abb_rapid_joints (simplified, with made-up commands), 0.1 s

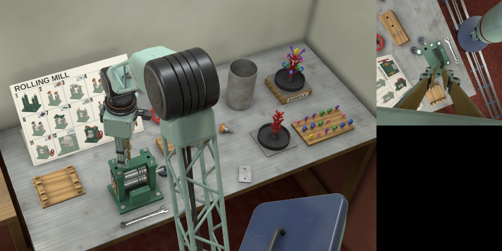R joints 92 16 120 0 44 124, 10 -584 213, 0 0 -100, 59 81 0, 22. Torso joints 33. Base. Camera 411 469 1611, -34 -58 -74, -88 47 4
MoveAbsJ [92.1,15.8,119.5,0.2,44.5,123.7], v10, fine, tool0;
g_MoveTo 21.9;
Set_torso [32.9];
Set_base [0.0,0.0,0.0];

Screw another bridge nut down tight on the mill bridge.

MoveAbsJ [95.2,17.1,117.5,0.3,45.3,104.0], v300, fine, tool0;
Set_base [0.1,0.0,0.0];
